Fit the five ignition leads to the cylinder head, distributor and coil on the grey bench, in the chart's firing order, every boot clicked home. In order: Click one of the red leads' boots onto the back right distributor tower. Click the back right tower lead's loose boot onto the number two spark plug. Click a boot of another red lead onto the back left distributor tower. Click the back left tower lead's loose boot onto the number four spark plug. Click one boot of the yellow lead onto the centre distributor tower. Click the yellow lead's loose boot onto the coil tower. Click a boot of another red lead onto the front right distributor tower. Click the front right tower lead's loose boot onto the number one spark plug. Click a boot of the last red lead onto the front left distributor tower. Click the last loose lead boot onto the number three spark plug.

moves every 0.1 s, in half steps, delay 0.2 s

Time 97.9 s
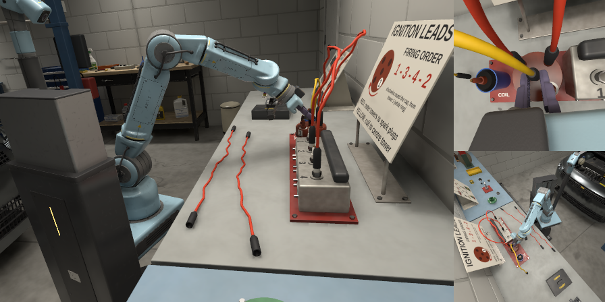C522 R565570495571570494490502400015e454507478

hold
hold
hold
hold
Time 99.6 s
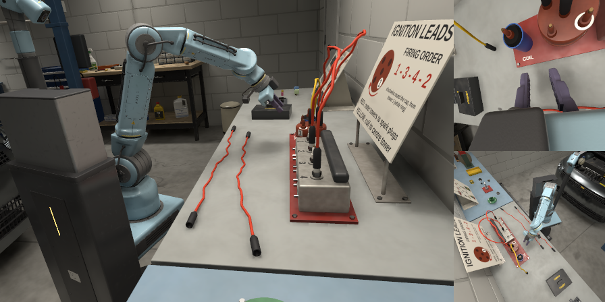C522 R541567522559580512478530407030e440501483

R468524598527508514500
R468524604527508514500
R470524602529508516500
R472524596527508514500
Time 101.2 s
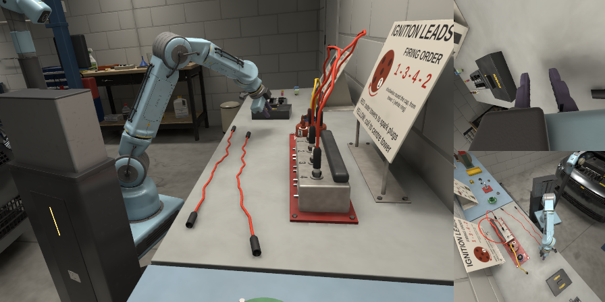C522 R543580560551582527470546417030e459510497

R583508492473488482500e546534528
R581510496473488482500e542536533
R579512494473488482500e540540531
R565512495481492486500
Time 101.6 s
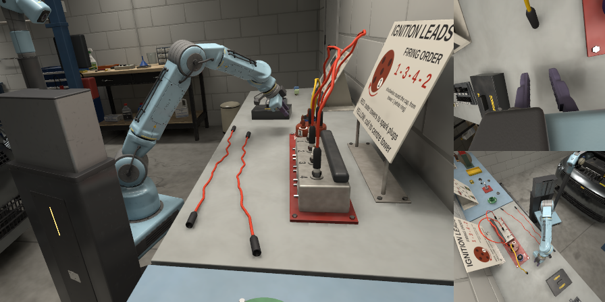C522 R561581559559579515484531406030e469518502

R546510498492496493500
R526508498
R510504501
R502500500500500498500
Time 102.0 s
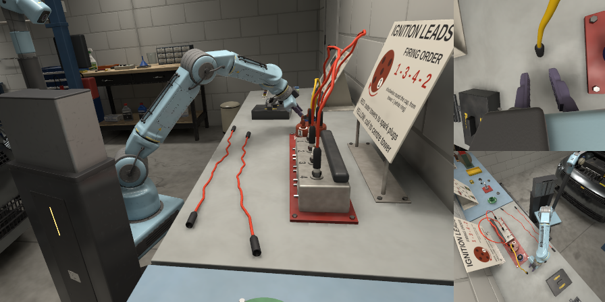C522 R572584558563577511489523403030e476524505

hold
R500500500
hold
R504502500500500502500
R523518492500498506500
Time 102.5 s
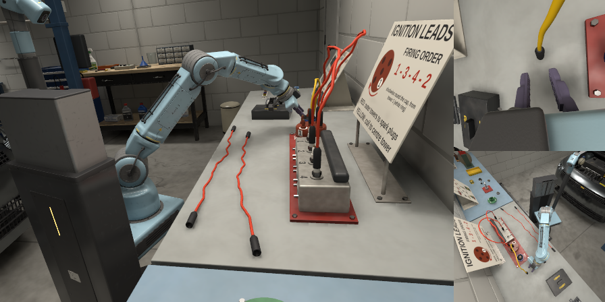C522 R572584558564576511489523403030e476524505

R543534485499496508500
R543538487500496506500
R528528498
R520524502
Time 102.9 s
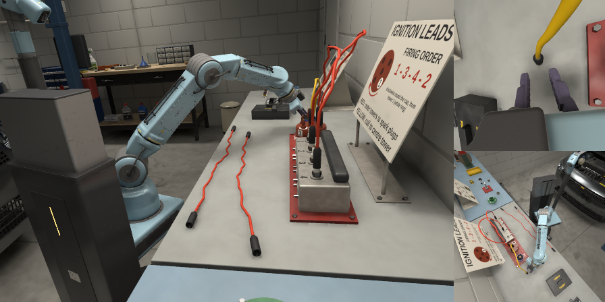C522 R579589555560579512490522403030e483531504

R518522501
R510512503
hold
R500498500502500500500
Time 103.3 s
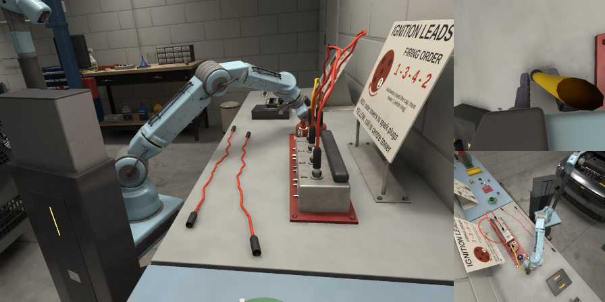C522 R583594556560579512491522403030e486535505

R500500500502500500471
R500500500500500500500
hold
hold
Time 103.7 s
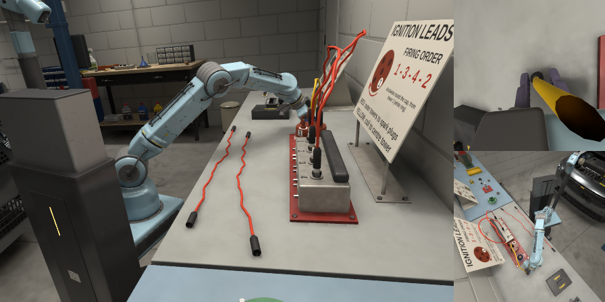C522 R583594556560579513491523403023e486535505

hold
hold
hold
hold
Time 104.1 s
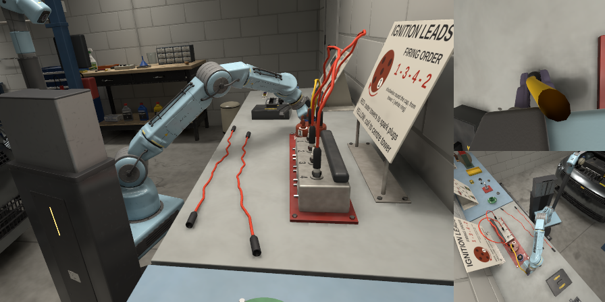C522 R583594556560579513491523403016e486535505

R496466496498498500500
R491432489494496498500
R478414474491494493500
R469416461489492493500
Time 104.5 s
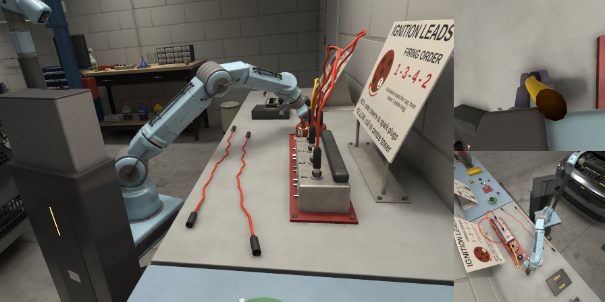C522 R582586555560579512492521402016e484532504

R456418446487492493500e445436458
R449430440487492493500
R447438432487492493500
R448446424487492493500
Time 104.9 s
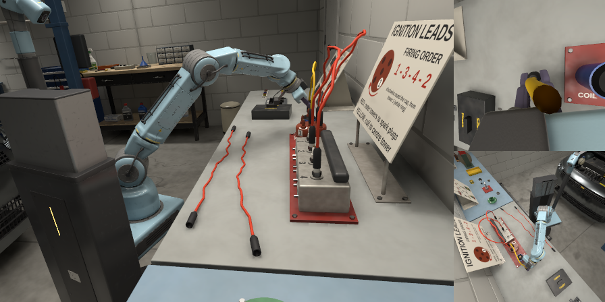C522 R574571546564577509498513401016e472519496

R452454416487490493500
R460462417488490495500
R486484443492494497500
R512502473496498498500
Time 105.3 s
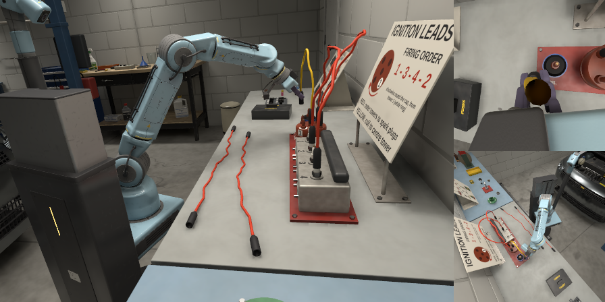C522 R562559527568573506506502400016e456508487

R519508491
R510502497
hold
hold
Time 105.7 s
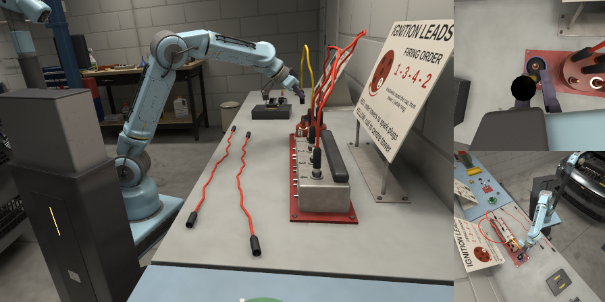C522 R565559523568573505507500400016e457508486

R500500500
hold
R504502500
R522510502500500506500
R540518503501500512500
R532524503
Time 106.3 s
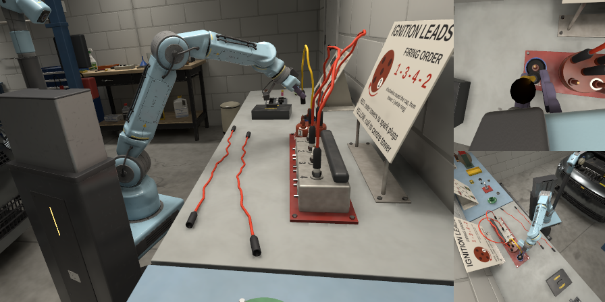C522 R565559523568573505507500400016e459509486

R510522503e516512495
R498520502
R500522498
R498512498
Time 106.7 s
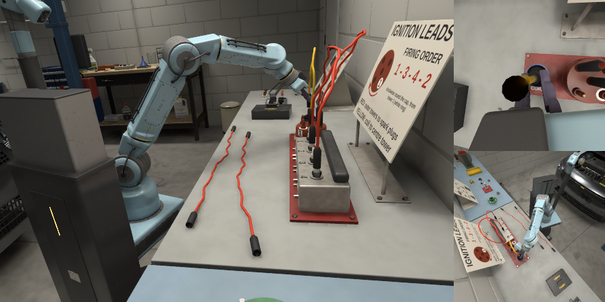C522 R571564524564576505507501400016e465513485

R500506500
hold
hold
R500518500
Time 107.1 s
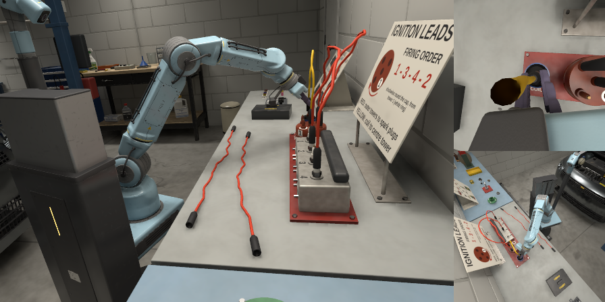C522 R570567523564576505507501400016e465513485

R500534500
R500536500
R500536500500500504500
R500530500
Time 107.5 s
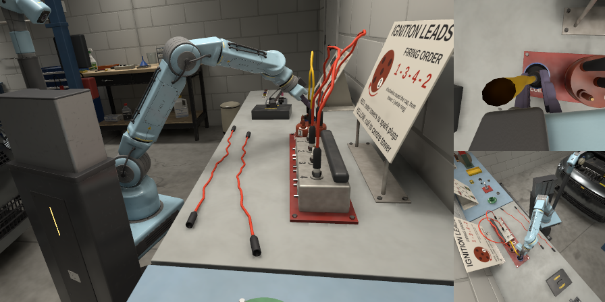C522 R570570523566575505508500400016e465513486

hold
hold
R500514500
R500500500
R500496500
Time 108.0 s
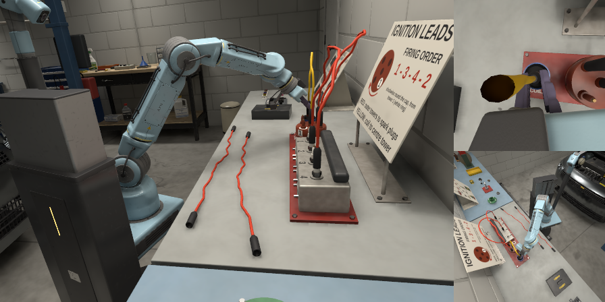C522 R570570523565576505508500400016e465513486

hold
hold
R500496500500500498510
hold
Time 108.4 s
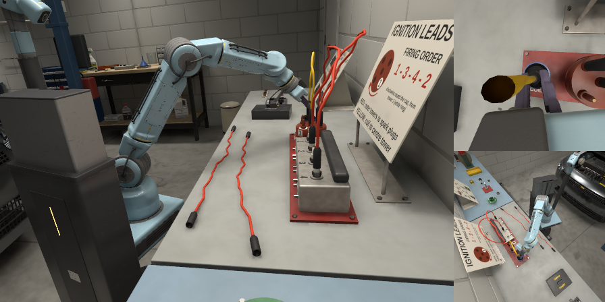C522 R571570523564577505507501400016e466514486

R500498500500500500500
hold
hold
hold
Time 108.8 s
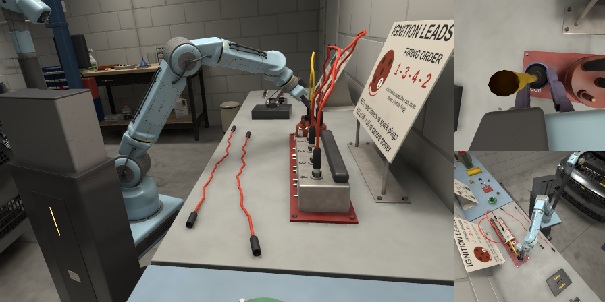C522 R571569523564577505508501400026e466513486

hold
R496498500500500500503
R480480500
R464464503502504502500
R462468503509512509500
R468484503517520515500
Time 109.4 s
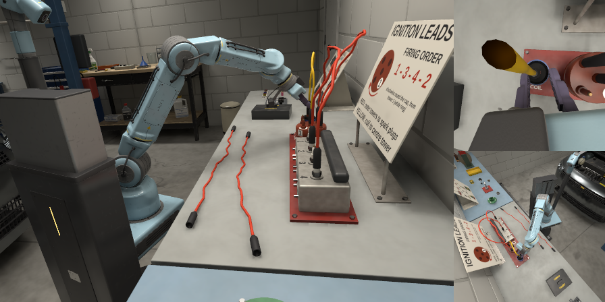C522 R565564524563577505505502400029e462511486

R472490502519524516500
R470490502521526516500
R470494502521526518500
R472496502521524518500
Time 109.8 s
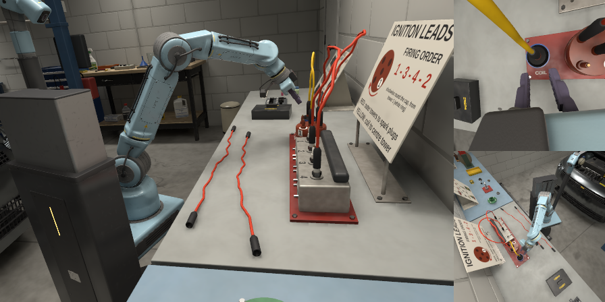C522 R558562524554584507485517403029e458509486

R472498504521524518500
R470500504521524518500e493496489
R469504506519524518500
R470506504519524518500
